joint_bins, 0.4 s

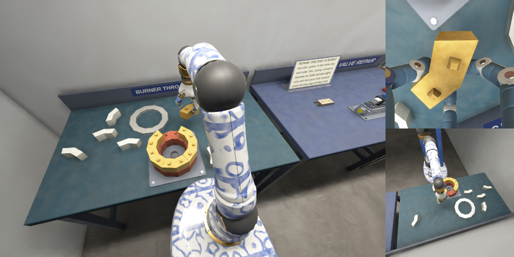R joints -15 24 -16 88 7 68 -23, 541 32 151, 0 0 -100, 93 36 0, 40, tips 0 -32 146, 23 14 145, -22 14 145. Torso joints 485. Base. Camera 14 134 654, 61 -14 -78, -22 -98 0

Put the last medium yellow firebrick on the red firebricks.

91 110 128 143 122 132 214 46 128 128 128 129 127 127 128 128 129 128 128 128 128
